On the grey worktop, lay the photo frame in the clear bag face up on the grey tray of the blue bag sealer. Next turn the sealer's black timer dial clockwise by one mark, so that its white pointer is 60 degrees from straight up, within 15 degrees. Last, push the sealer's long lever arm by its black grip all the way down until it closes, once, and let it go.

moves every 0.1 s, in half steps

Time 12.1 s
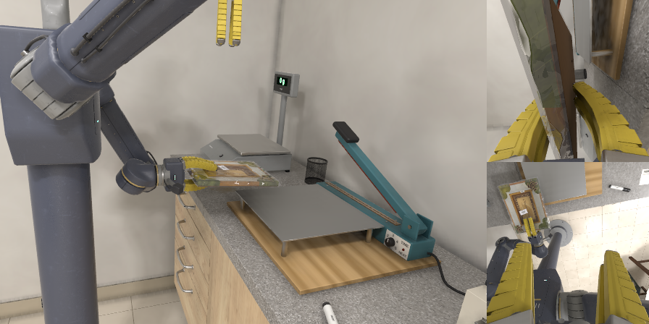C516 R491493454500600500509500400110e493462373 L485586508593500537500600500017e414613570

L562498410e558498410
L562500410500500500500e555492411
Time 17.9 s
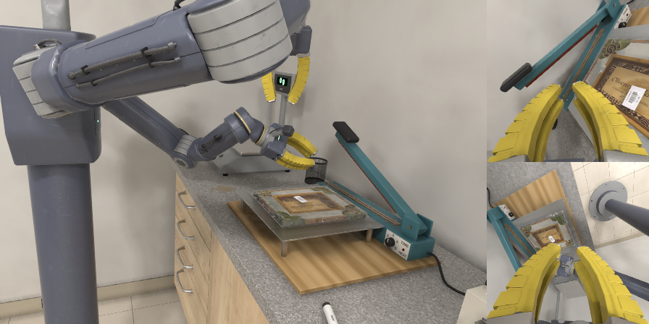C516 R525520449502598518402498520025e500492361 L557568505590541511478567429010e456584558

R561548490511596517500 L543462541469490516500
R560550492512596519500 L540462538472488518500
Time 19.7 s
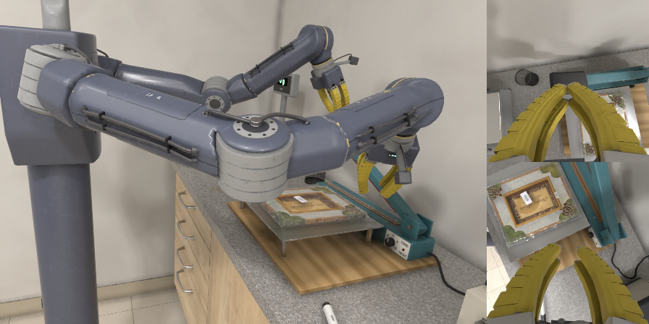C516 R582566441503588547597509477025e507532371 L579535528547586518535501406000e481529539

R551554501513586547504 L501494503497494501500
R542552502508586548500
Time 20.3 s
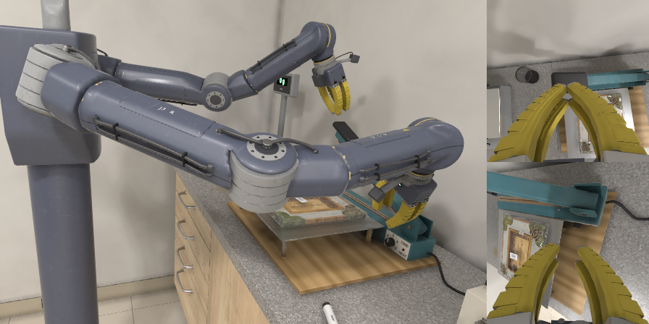C516 R594582443503586551537547420030e511541382 L579534528546587518537500407000e481527538

R518550515
R515550516498502499500
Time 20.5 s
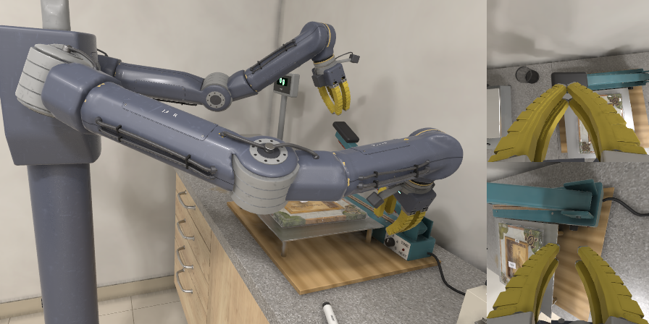C516 R596587444504586551533547418030e512543386 L579534528546587518537500407000e481527538

R513550517
R514546515
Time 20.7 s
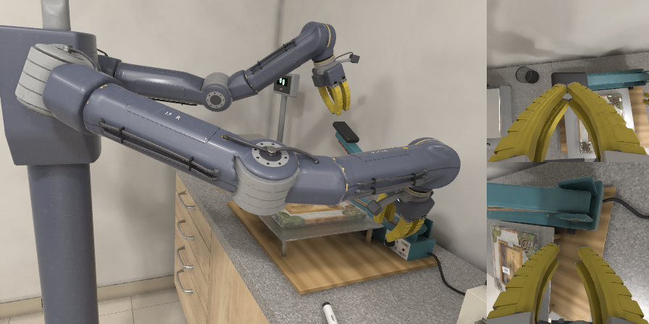C516 R597593446504586551533547418030e513545389 L579534528546587519537500407000e481527538

R512538513
R508522507
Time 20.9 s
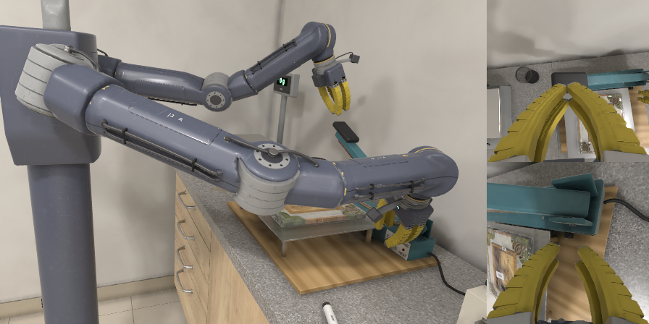C516 R598597447504586551533547418030e513546393 L579534528546587518537500407000e481527538

hold
hold
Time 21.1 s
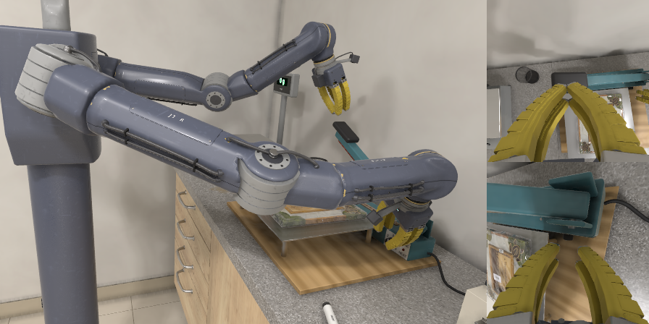C516 R599598448504586551533547418030e513547393 L579534528546587518537500407000e481527538

hold
R501514509500500500494
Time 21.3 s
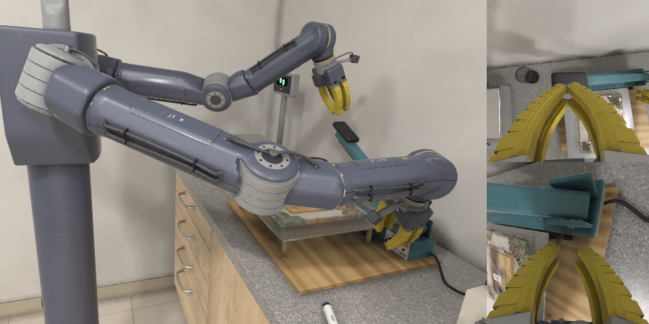C516 R599598448504586551533547418030e513547393 L579534528546587518537500407000e481527538

R503526516498500499500
R503534522
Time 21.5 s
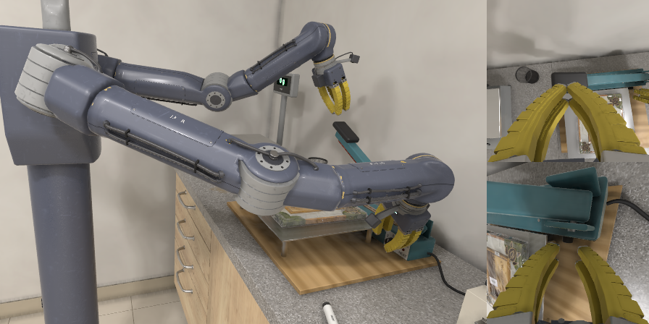C516 R599601450504586550533546418030e514548395 L580534528546587518537500407000e481527538

R503532522496500499500
R502530518489500496500
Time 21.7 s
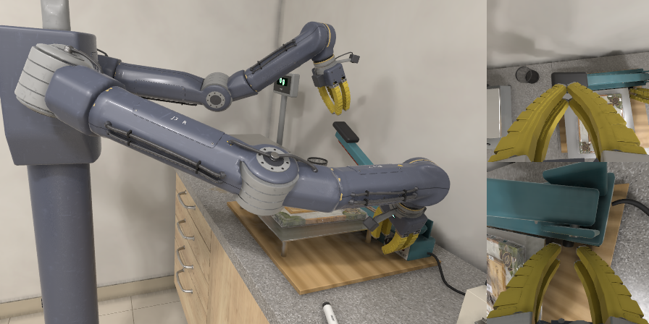C516 R599605452505587549533545417025e514549398 L579534528546587518537500407000e481527538

R503524514482500491500
R502516511478500490500
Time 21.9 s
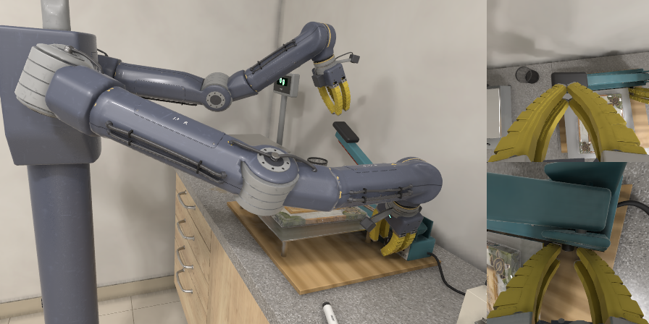C516 R599607453508590542535537414025e514550399 L579534528546587518537500407000e481527538

R502514507479500493500
R501508504487500495500
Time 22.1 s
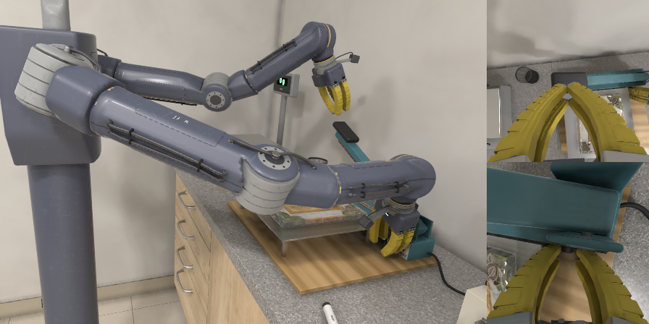C516 R600608454510593536535531412025e514549399 L579534528546587518537500407000e481527538

R499506504494500498474
L500500500
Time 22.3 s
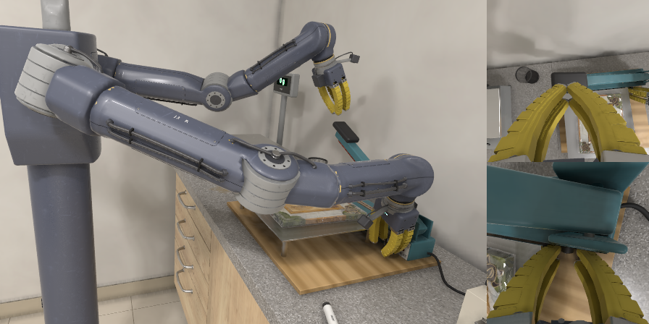C516 R600608454510593535536530411025e514549399 L579534528546587518537500407000e481527538

hold
hold
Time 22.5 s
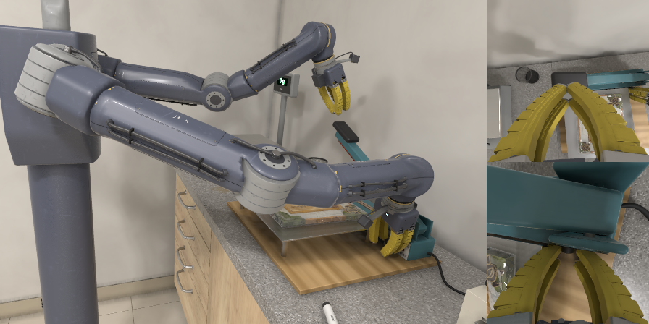C516 R600608454510593535536530412022e514549400 L579534528546587518537500407000e481527538

hold
R500504500
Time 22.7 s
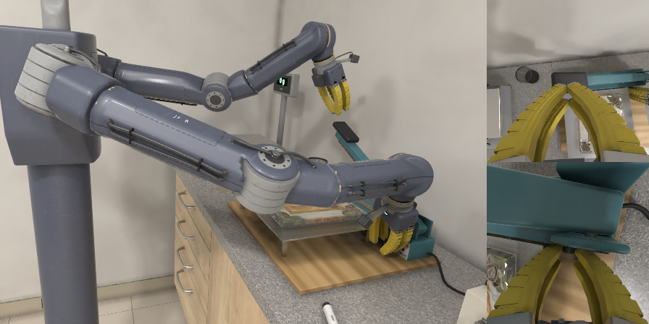C516 R600608454510593535536530411019e514549400 L579534528546587518537500407000e481527538

hold
hold
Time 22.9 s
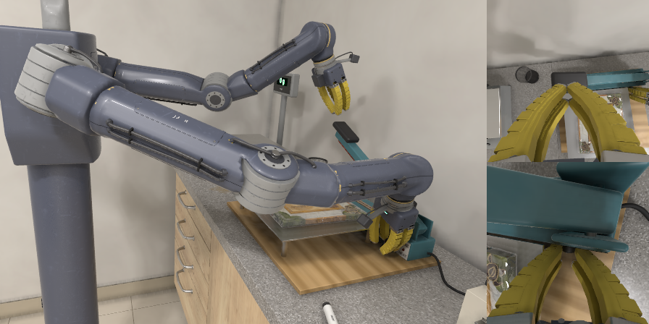C516 R600608454510593535536529411017e514549399 L579534528546587518537500407000e481527538

R499508502506500502500
R499508502516500508500
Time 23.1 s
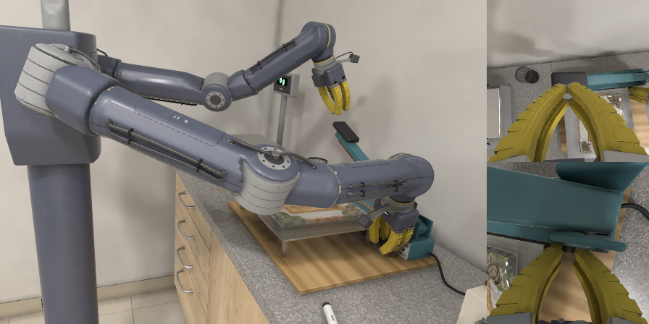C516 R600607454510592538536532412017e514549399 L579534528546587518537500407000e481527538

R499508502528500512500
R499506504533502514500
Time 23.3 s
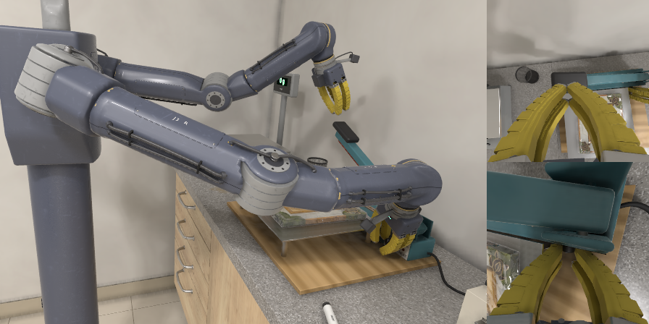C516 R600608454506588548535543417017e514550400 L579534528546587518537500407000e481527538

R499506504534502517500
R499504504534502517500
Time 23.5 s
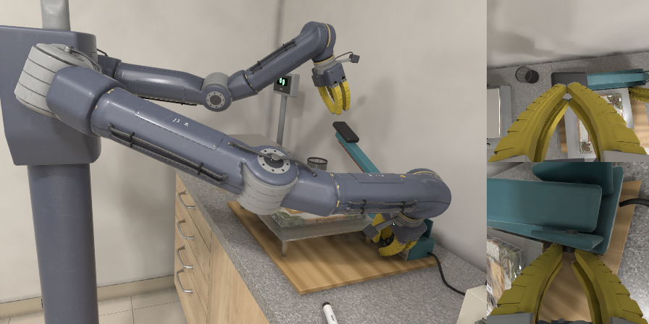C516 R600607454501581559532555423017e514551402 L579534528546587518537500407000e481527538

R499504502531502515500
R499504502523500513500
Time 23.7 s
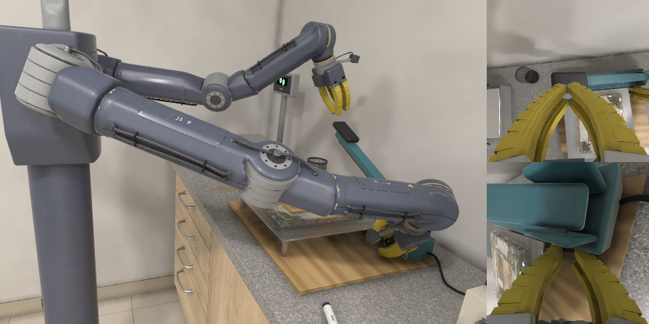C516 R599607454498574567529565429016e516549406 L579534528546587518537500407000e481527538

R499504504516500508510e521462584
R499504504509502503508e513472560
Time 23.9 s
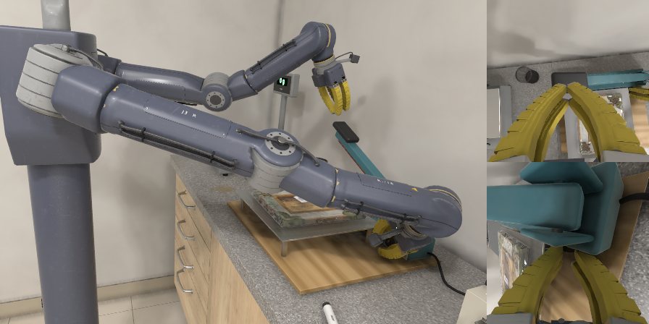C516 R599607454496571570528568432016e518545415 L579534528546587518537500407000e481527538

L500500500
hold
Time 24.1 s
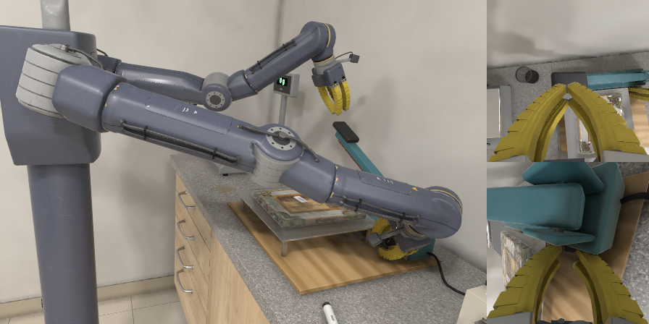C516 R599607454496571571527569433024e519543418 L579534528546587518537500407000e481527538

hold
R502508501494500498500e491526461
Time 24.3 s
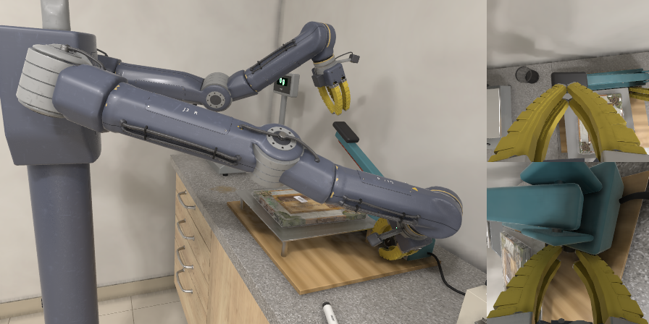C516 R599607454496571570527569432023e519543418 L579534528546587518537500407000e481527538

R499508502489500496500
R498506499487500493500
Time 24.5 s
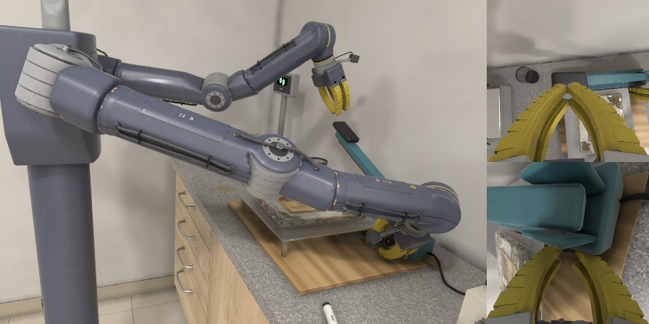C516 R599607454497575566528564429022e517547411 L579534528546587518537500407000e481527538

R498506499484500490500
R499504497477500487500
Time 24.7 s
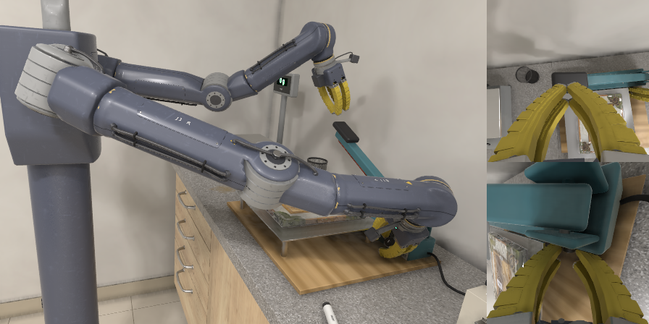C516 R599607454500579561530558425023e515550405 L579534529546587518537500407000e481527538

R500506500471500487500
R500506500469500487500
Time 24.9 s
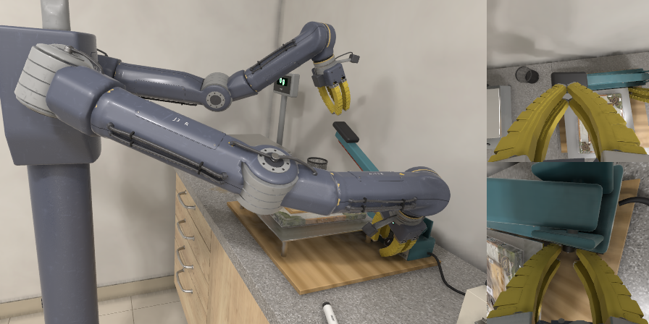C516 R599608454503586552532548418024e514550401 L579534528546587518537500407000e481527538

R500506500469498487500
R502506501471498487500
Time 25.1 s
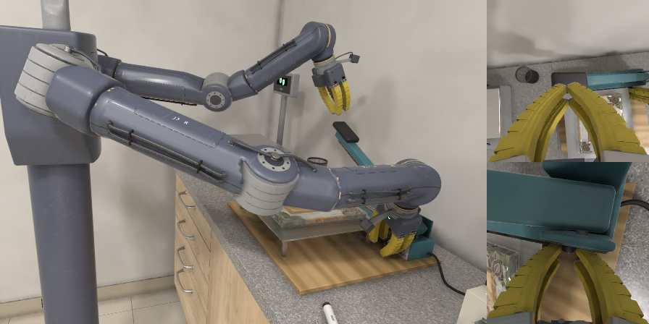C516 R599608454507591542535537414025e514550400 L579534528546587518537500407000e481527538

R502504501478500490500
R499502502
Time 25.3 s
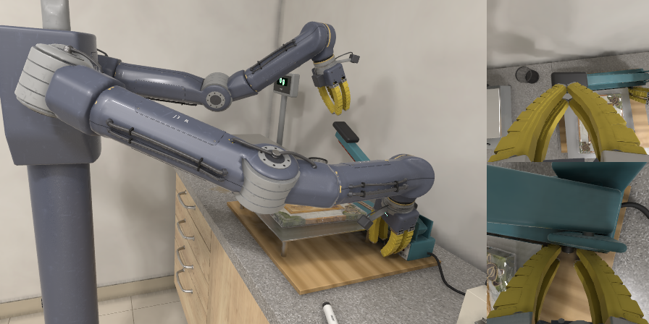C516 R600608454510593535536530411025e514549399 L579534528546587518537500407000e481527538

R499502502496500499500
hold
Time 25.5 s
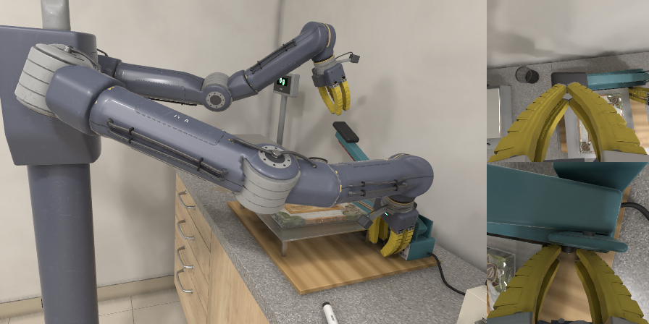C516 R600608453510593535536529411025e514549399 L579534528546587518537500407000e481527538

R499502504498500499475
hold
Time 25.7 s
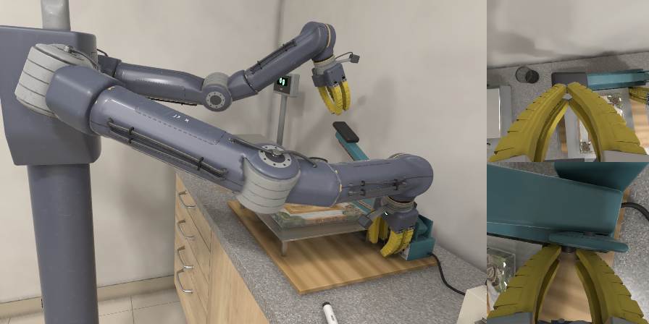C516 R600608453510593534536529411025e514549399 L579534528546587518537500407000e481527538

hold
hold
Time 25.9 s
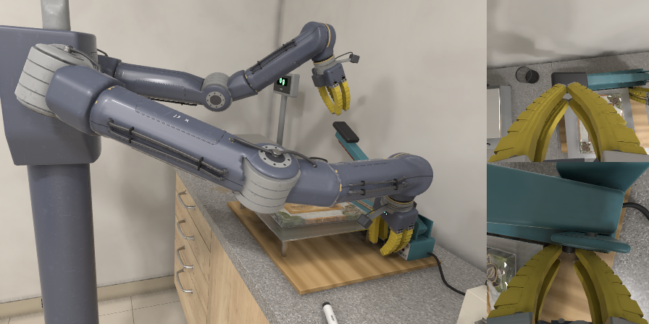C516 R599608454510593535536529411021e514549399 L579534528546587518537500407000e481527538

hold
hold
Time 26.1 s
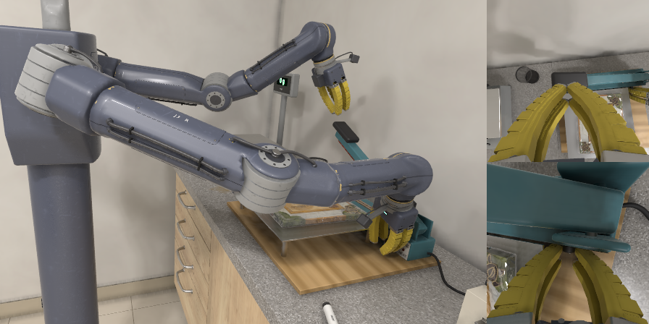C516 R599608454510593534536529411019e514549399 L579534528546587518537500407000e481527538

hold
hold
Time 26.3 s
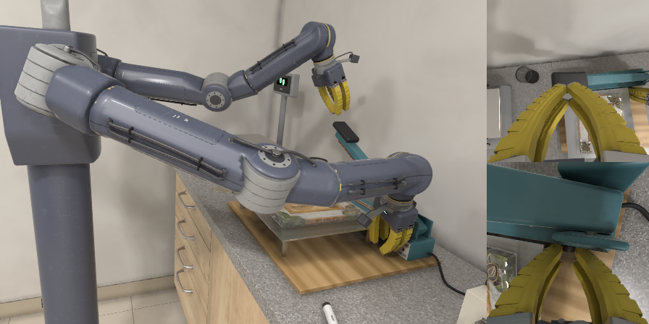C516 R599607454511593534536529411017e514549399 L579534528546587518537500407000e481527538

hold
R499508502513500507500
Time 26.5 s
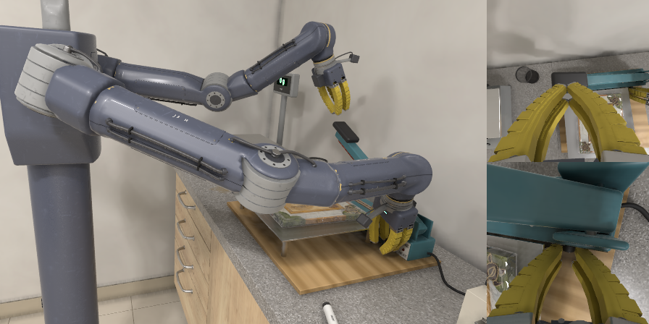C516 R599607454511593535536529411017e514549399 L579534528546587518537500407000e481527538

R499508504524500511500
R499508504531502513500
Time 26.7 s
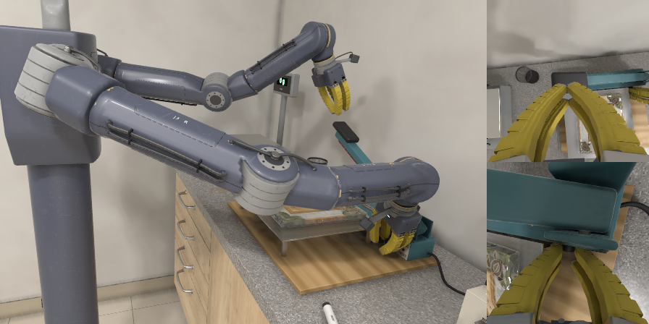C516 R599607454507589545535540415017e514549399 L579534528546587518537500407000e481527538

R499506504531502513500
R499506504533502516500
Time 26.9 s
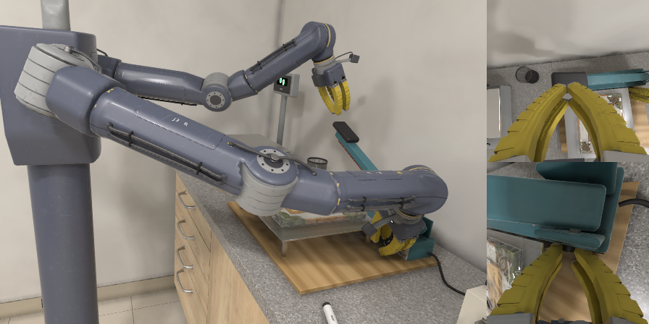C516 R599607454503584555533551420016e514550400 L579534528546587518537500407000e481527538

R499504504533500516500
R501504504529500515500
